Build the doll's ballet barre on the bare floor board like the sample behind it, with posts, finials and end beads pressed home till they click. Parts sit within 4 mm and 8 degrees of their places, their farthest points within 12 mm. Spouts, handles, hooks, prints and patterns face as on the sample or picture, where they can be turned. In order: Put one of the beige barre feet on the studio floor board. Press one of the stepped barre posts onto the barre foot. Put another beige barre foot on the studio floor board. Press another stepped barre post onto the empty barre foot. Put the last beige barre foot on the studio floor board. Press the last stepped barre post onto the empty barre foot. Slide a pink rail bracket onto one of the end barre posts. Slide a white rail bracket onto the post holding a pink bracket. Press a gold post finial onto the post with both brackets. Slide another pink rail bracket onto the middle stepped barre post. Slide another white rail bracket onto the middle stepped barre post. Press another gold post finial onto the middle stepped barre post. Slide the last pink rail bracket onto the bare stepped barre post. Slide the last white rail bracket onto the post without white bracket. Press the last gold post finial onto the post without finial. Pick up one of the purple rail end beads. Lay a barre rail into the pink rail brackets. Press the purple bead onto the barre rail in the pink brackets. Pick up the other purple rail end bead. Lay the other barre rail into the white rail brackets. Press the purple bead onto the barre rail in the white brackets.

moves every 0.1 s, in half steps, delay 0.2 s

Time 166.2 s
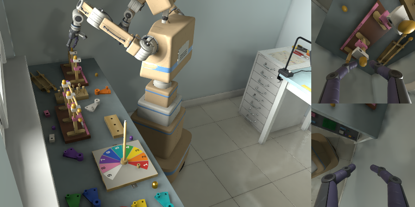C536 R452716744467593516440466572035t500473646i500525646e507627769 L383706681473595512465502406029t500523646i500478646e437636631

Lt500495500i500504500
Lt500495500i500504500
Lt500495500i500504500
L503500500t500495500i500504500
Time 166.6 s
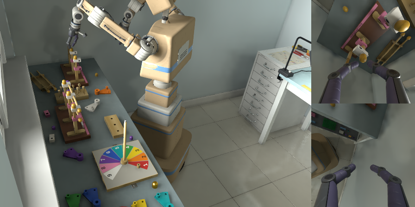C536 R452716744467593516440466572035t500473646i500525646e507627769 L383704681473595512465502406019t500517646i500482646e438635631

Lt500495500i500504500
L503500500t500495500i500504500
L503500500t500495500i500505500
L504502498t500495500i500505500
